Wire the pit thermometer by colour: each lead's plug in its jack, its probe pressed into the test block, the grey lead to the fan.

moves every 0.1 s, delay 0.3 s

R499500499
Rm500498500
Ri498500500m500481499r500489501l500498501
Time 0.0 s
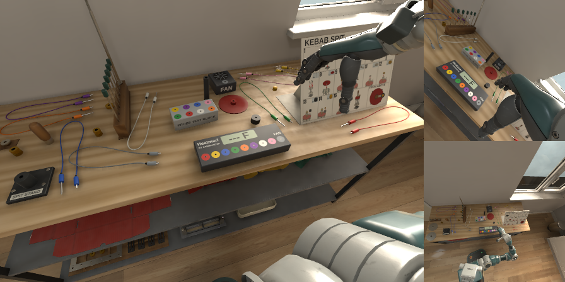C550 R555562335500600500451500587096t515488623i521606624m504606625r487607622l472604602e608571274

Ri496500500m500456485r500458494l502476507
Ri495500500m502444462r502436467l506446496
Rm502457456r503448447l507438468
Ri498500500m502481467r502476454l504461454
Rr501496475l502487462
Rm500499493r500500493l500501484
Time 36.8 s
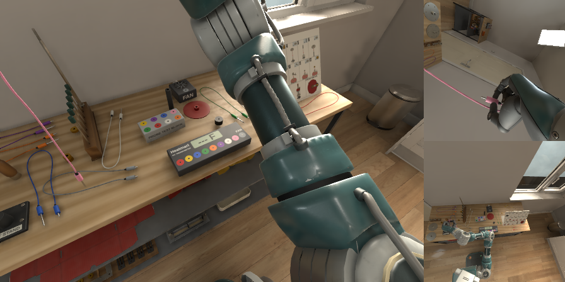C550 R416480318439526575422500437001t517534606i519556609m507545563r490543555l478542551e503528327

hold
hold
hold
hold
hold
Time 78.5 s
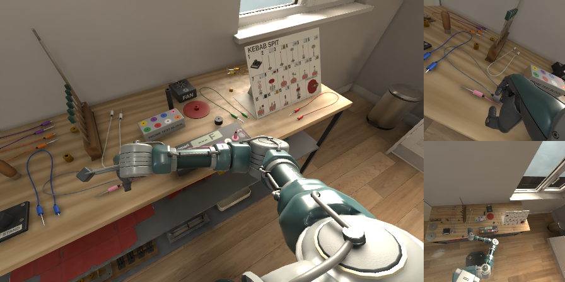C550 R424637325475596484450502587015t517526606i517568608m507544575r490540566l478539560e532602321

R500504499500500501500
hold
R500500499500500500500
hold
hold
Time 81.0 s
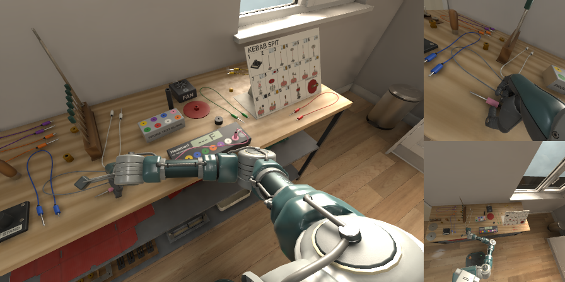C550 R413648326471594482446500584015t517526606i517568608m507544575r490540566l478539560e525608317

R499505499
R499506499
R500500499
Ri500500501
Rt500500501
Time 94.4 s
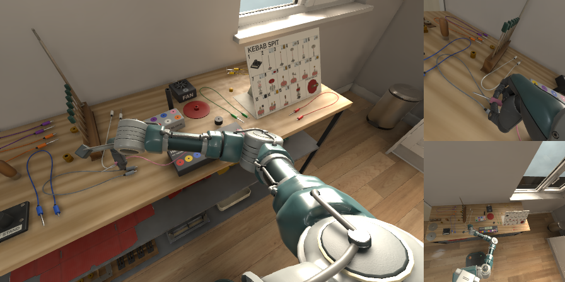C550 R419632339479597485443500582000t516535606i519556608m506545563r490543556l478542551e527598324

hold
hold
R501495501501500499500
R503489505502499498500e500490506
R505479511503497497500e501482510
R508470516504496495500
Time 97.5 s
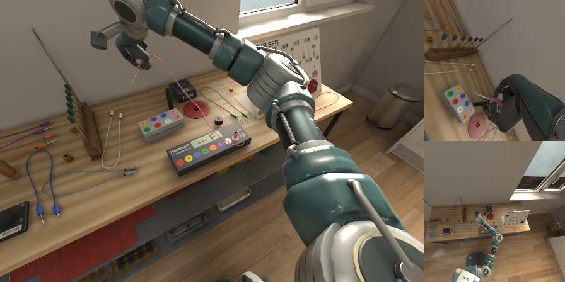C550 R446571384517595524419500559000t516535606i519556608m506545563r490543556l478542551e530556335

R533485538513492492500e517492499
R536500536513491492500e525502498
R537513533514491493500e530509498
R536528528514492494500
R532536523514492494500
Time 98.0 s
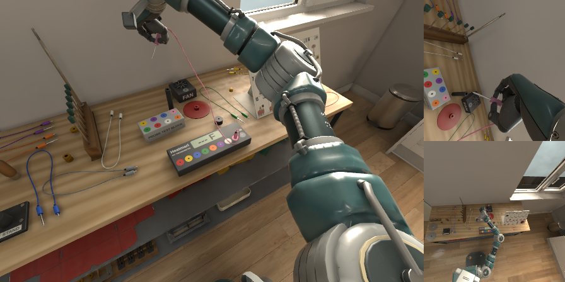C550 R460561403525587544413500549000t516535606i519556608m506545563r490543556l478542551e537551335

R527545518513492494500
R521549514513492495500
R514547510511493496500
R509539507509494497500
R504527504507496498500
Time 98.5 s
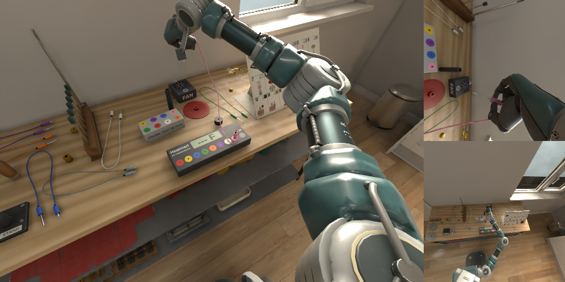C550 R476577417526571565407500536000t516535606i519556608m506545563r490543556l478542551e553563331

R502518502505498499500
R500508500
hold
R499499498
hold
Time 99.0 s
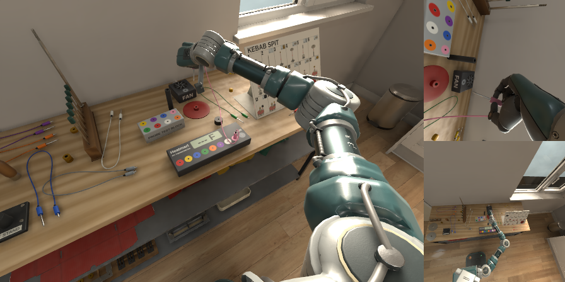C550 R480592421523562575404500529000t516535606i519556608m506545563r490543556l478542551e558569329

hold
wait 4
R501495498
R503491496500501499500
R506484494501502499500
R507479492501503500500
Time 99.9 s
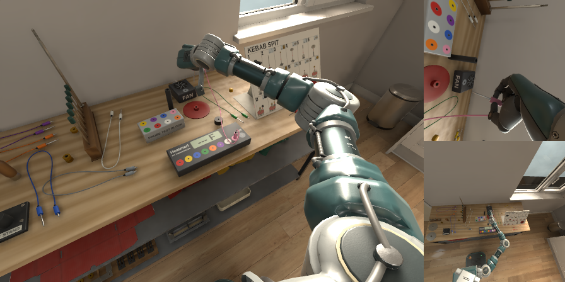C550 R480593421523561576404499529000t516535606i519556608m506545563r490543556l478542551e558569329

R511473491501505500500
R513467489501506499500
R516459487502507499500e510484498
R517456486502507499500
R517460487501506499500
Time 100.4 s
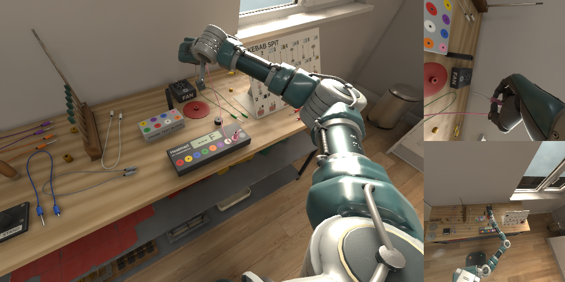C550 R483585418526561575406500533000t516535606i519556608m506545563r490543556l478542551e560567328

R513467489501505499500
R512472490501505499500
R511472491501505499500
R511472490501504499500
R511472489502503499500
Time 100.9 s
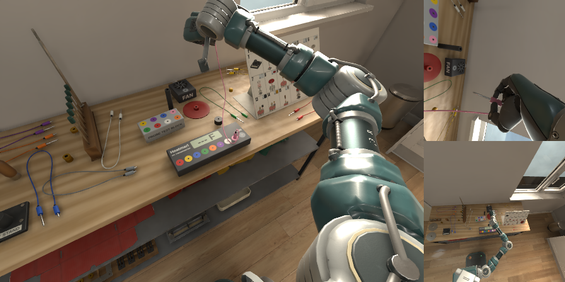C550 R492564412536558573410500544000t516535606i519556608m506545563r490543556l478542551e564559327

R512473489502504499500
R512473489502504499500
R512473489501503499500
R512473489502503499500
R512473488502503499500e505489497
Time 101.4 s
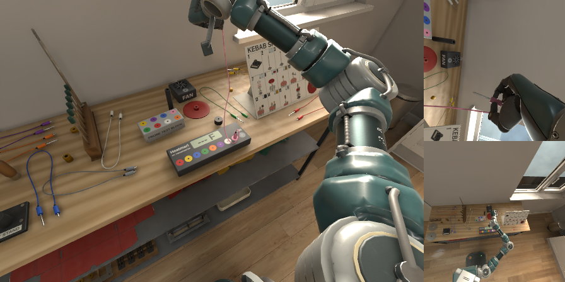C550 R498552408541556572413500549000t516535606i519556608m506545563r490543556l478542551e566555327

R512474488502503499500
R512474488502502498500
R512474488502502498500
R513474487502502498500
R514473486503502499500
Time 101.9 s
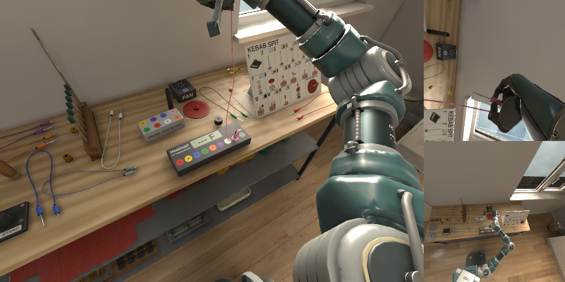C550 R504539403546553572416500554000t516535606i519556608m506545563r490543556l478542551e568550325

R517467483504502498500
R520461480504502497500
R520461480504501497500
R518466482504501497500
R515472485503501498500
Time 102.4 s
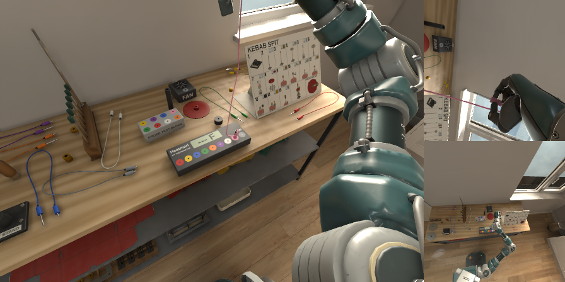C550 R511525397550548572417500556000t516535606i519556608m506545563r490543556l478542551e570546324

R512478488502501498500
R508484491501501499500
R505490494501501499500e504496497
R502494496
hold
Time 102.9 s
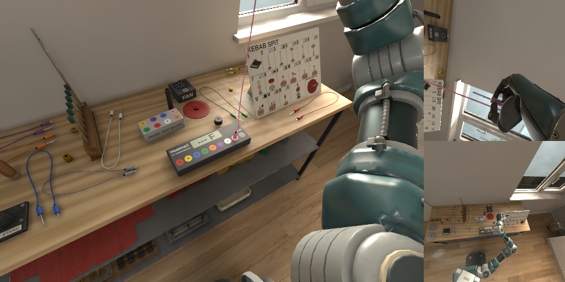C550 R520509389553542574418500558000t516535606i519556608m506545563r490543556l478542551e572541322

hold
hold
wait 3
R497501501
R493503505
R488506512
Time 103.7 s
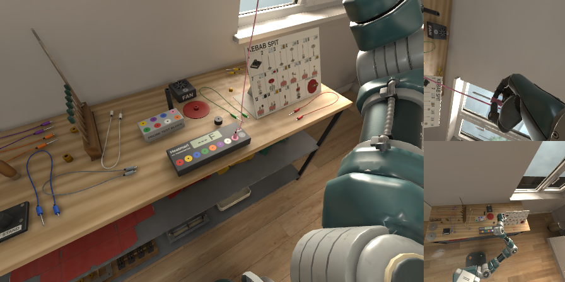C550 R522507388554541574419501559000t516535606i519556608m506545563r490543556l478542551e572540322

R484509518
R479513525501500500500
R475516530
R470521535501499500500
R468525537501498500500
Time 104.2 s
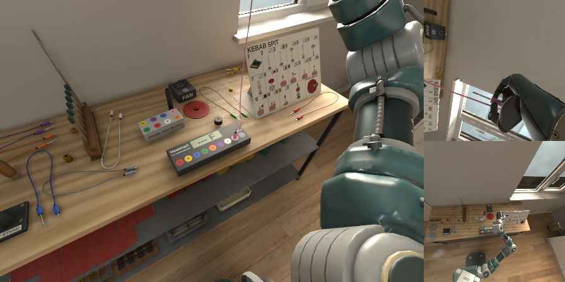C550 R517510394554541574419501559000t516535606i519556608m506545563r490543556l478542551e569540323

R468530537501497499500e480509509
R470534534502495499500
R473538530502494499500
R476543527502492499500
R478547523503490499500
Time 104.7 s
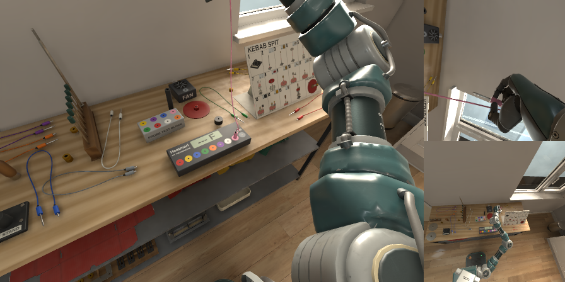C550 R501524415551540576417501556000t516535606i519556608m506545563r490543556l478542551e557544330

R479551519502489500500
R482553513501490501500
R483554508499492501500e502521499
R484554502497494502500e501519499
R484554497494495502500e498517500
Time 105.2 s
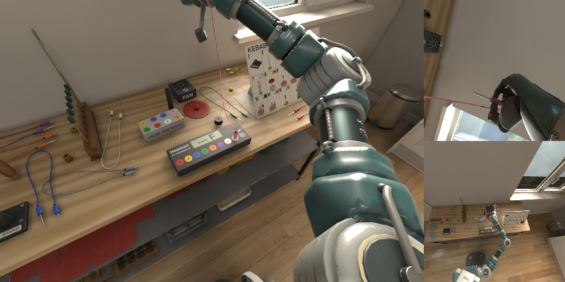C550 R490546427540537583410500544000t516535606i519556608m506545563r490543556l478542551e555553331

R484554491492496503500
R484554487491498503500
R480551484491498504500
R476549484492498503500
R471546484493498502500
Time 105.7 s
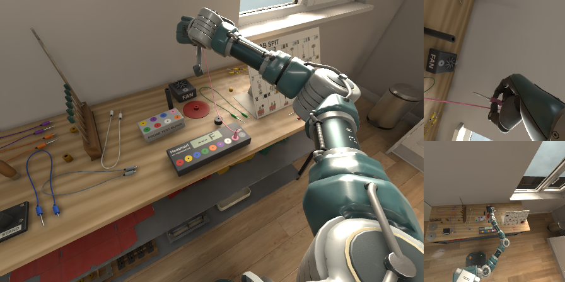C550 R482574427531546583406500535000t516535606i519556608m506545563r490543556l478542551e555563330

R468545485494497501500
R466541486496497501500
R467537487498497501500e479516500
R471531489499497501500e480513500
R476527491e483511499
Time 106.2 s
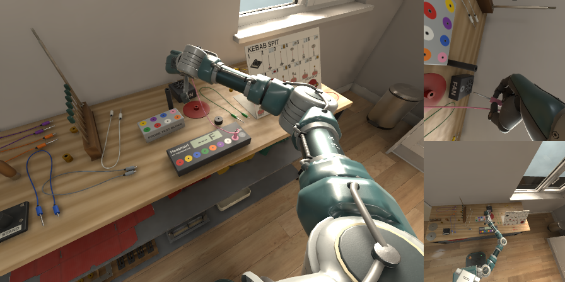C550 R468598420526558578405500531000t516535606i519556608m506545563r490543556l478542551e549573331

R484522494500498500500
R489517496
R495510497
R498507497
hold
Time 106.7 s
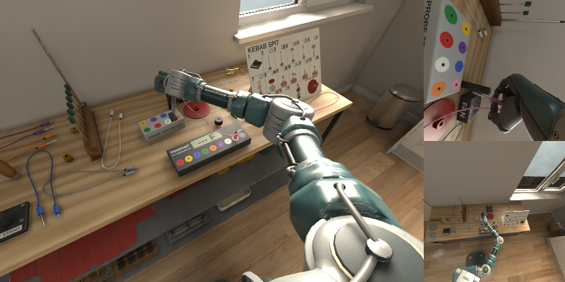C550 R456613416522559578404500528000t516535606i519556608m506545563r490543556l478542551e541580331

R500500499
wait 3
R500500498
R500502498
R500504497
R500505497
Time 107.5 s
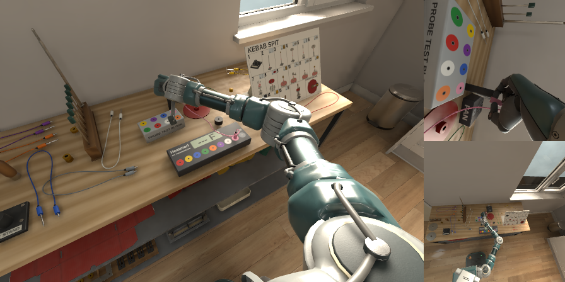C550 R456616416522559578404500528000t516535606i519556608m506545563r490543556l478542551e540582330

R499505497
R500505497
R500506497
R500506497
R500505498
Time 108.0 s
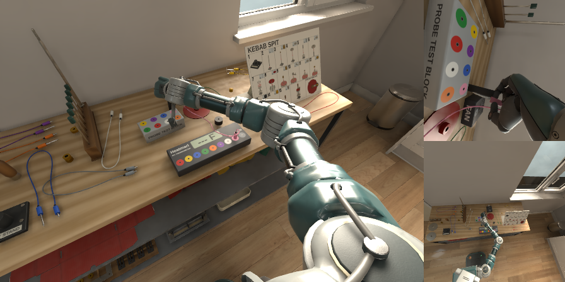C550 R455619415522559578404500528000t516535606i519556608m506545563r490543556l478542551e540583330

R500504498
R500504497
R499504497
R499503497
hold
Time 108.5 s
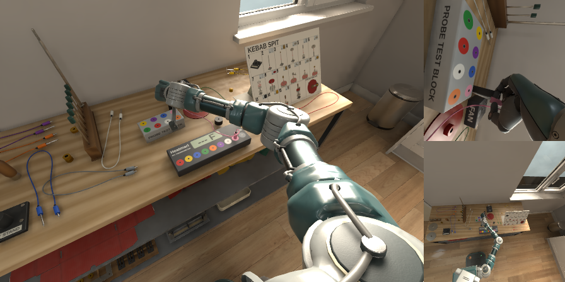C550 R456621415522559578404500528000t516535606i519556608m506545563r490543556l478542551e540584329

R500501498
R500501498
R500501498
R500501498
hold
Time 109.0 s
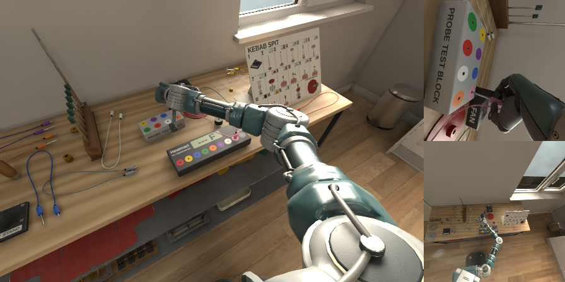C550 R455623414522559578404500528000t516535606i519556608m506545563r490543556l478542551e540585329

R500501498
R499501498
R499502497
R499502497
R500503497
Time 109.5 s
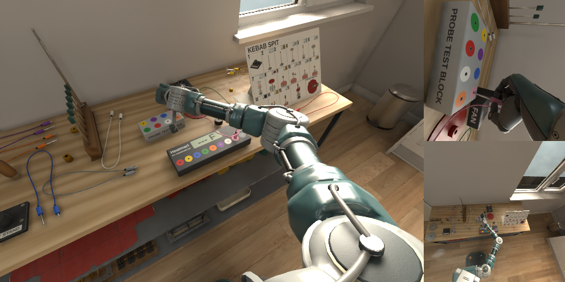C550 R456624414522559578404500528000t516535606i519556608m506545563r490543556l478542551e540586329

R500503497
R500499499
hold
hold
hold
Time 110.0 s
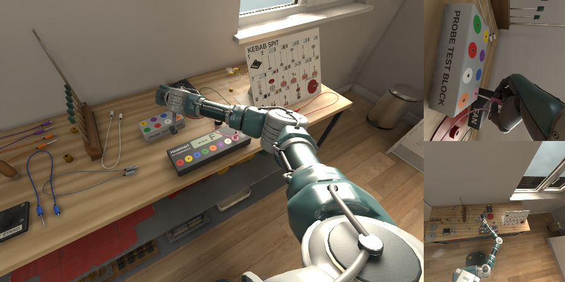C550 R455625413522559578404499528000t516535606i519556608m506545563r490543556l478542551e540586329

hold
hold
Rt504518490i503483489
R500499498t505524484i505477483
R500499496500500499500t505525483i505476482
R500499495
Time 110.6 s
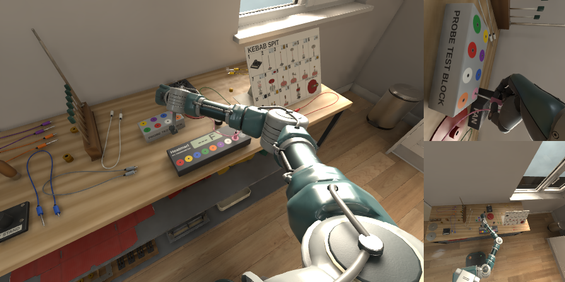C550 R455625413522559578404500528000t516535606i519556608m506545563r490543556l478542551e540586329

R499499494i506476481
R500499493
R500499493
R500499493
R499500493
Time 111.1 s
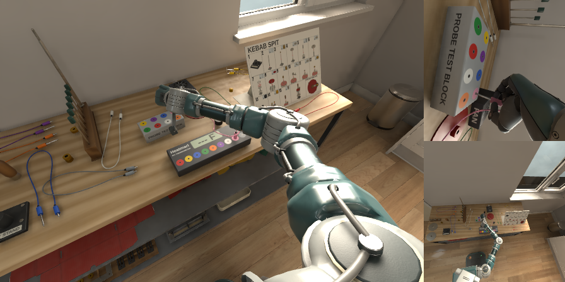C550 R455625412523559578404500528000t516536606i519556608m506545563r490543556l478542551e540586328

R499502493
R500506494
R500510495
R500513496
R500516497
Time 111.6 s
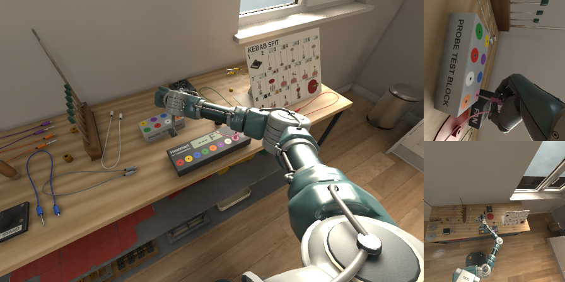C550 R455625410522558578404500528000t517536606i518557609m506545563r490543556l478542551e541587328

R501519497
R501517498t505525482i507475478
R502516498
R502516499
R502517499
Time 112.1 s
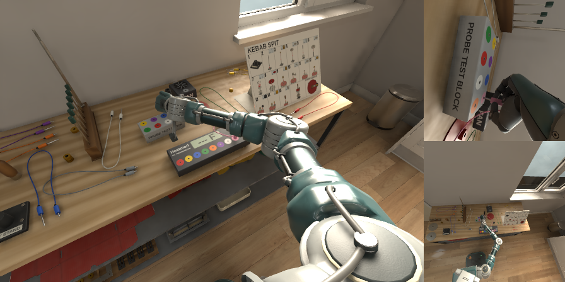C550 R455630410522558578404499527000t515536606i518557609m506545563r490543556l478542551e540590328

R502514499
R502512498i506475480
R502512498
R503511498
R503511498
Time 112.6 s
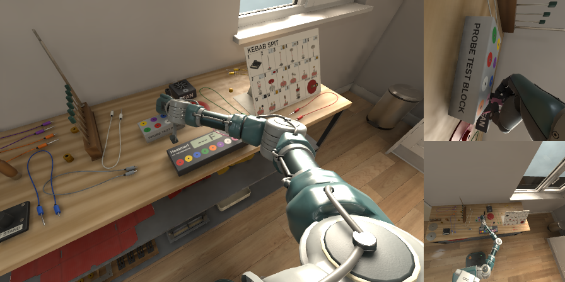C549 R455632410522559578404499527000t515536605i518557609m506545563r490543556l478542551e540591327

R503511498
R502511498
R502511498
hold
R502510498
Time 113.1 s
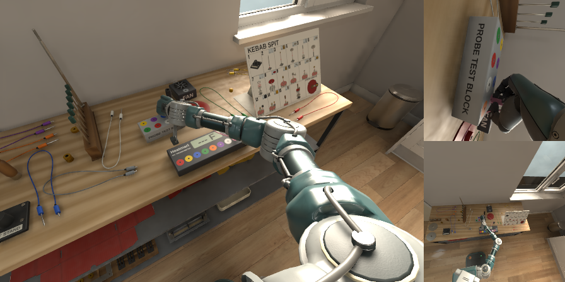C550 R455634410522559578404499527000t515536605i518558609m506545563r490543556l478542551e540592327

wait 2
R503511498
R503512498
hold
R502513498499500498500
R502514498
hold
R503514498
hold
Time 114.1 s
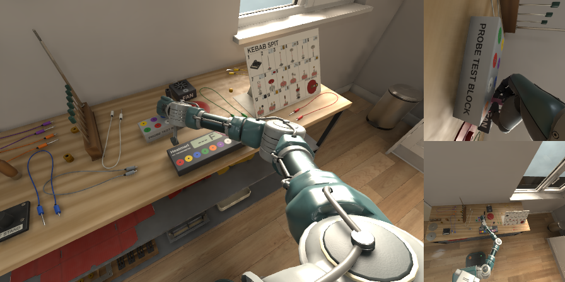C549 R455635410522558578404499527000t515536605i518558609m506545563r490543556l478542551e539592327

hold
R503515498
R503516498
R503517498
R503518498
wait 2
R501509499t503513493i503485492
R500501500t500499500i500499500
R500499500i500501500
Rt500499500i500502500
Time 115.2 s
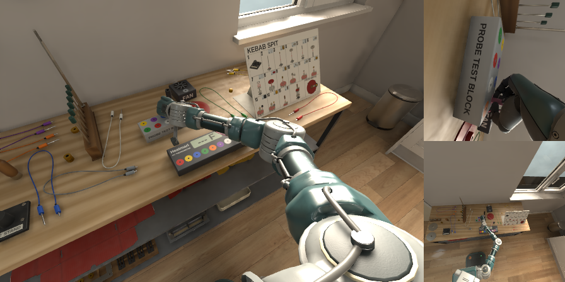C549 R455635411521558579404498527000t515536605i518558609m506545563r490543556l478542551e539593327

Rt500498500i500502500
R500499499t500497501i500502500
R500497498t500491501i498510499m500499504r500499502l500499502
R499493496t501488502i498511499m500499506r500498506l501497503
R498485494498502501500t502493501i499508499m500500506r500499505l501498505
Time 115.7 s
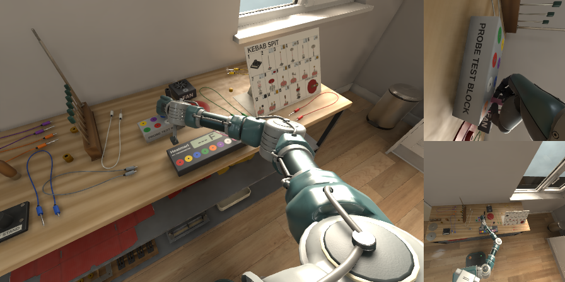C550 R455634410522559578404500527004t515534605i518560609m506545563r490543556l478542551e539592326

R496478493495504502500t502499500i500501500m500500506r500499503l500499503
R495468492491507503500m500500505r500500502l500500502e495482508
R493460492488509504500m500499504r500500502l500500502
R493451492484513506500r500500502
R491446492481515508500m500500501r500500502l501500502
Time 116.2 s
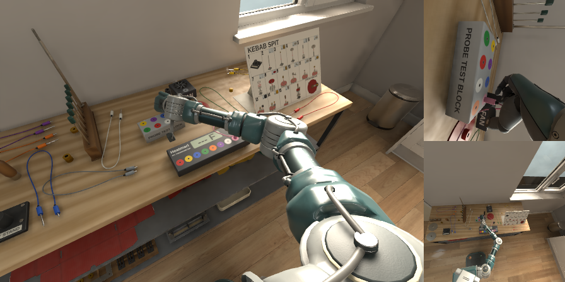C550 R454628408524563574405500531017t517524607i517569608m506544571r490541561l478539556e540590327

R490442492479517510500m500500501r500500502l501500502
R490442493478518512500r500500502
R490442492478519514500
R490443492479519515500r500499501
R490446491482517515500e477469504
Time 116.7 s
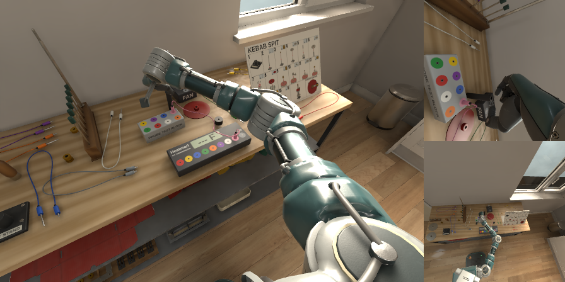C550 R451604403528585545415501552015t517526607i517568608m506544574r490541565l479539559e532578332

R490450492484516514500
R492458492487514513500
R492467493490511511500
R495478494494508508500
R496485496496505505500
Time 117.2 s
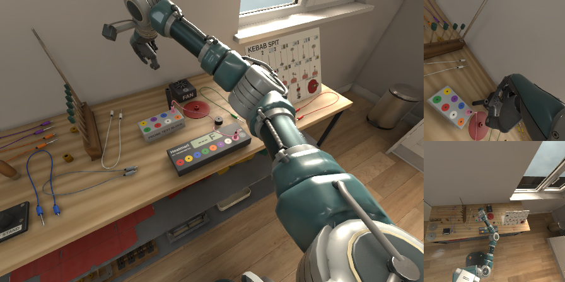C550 R445578398512599508434502575015t517526607i517568608m506543574r490540566l479539559e520563334

R498493497
hold
hold
hold
B501502500
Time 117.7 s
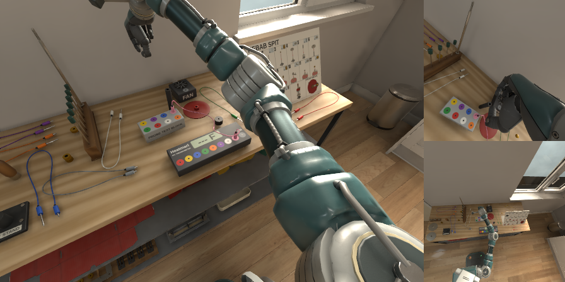C550 R443569396502600498441503581015t517526607i517568608m506543574r490540566l479539559e517558334

B503508500
B507517500
B511526500
B515535500
B518543500
B521551500
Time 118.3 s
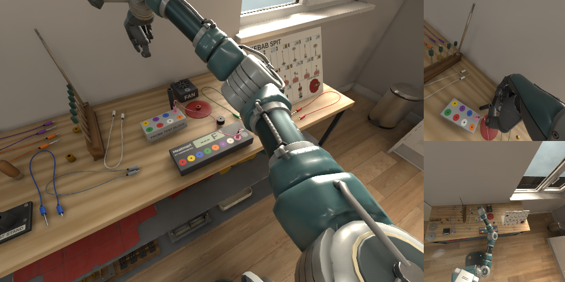C550 R442569396502600498441503581015t517526607i517568608m506543574r490540566l479539559e517558334

B524557500
B526561499
B528565499
B529567499
B529569500
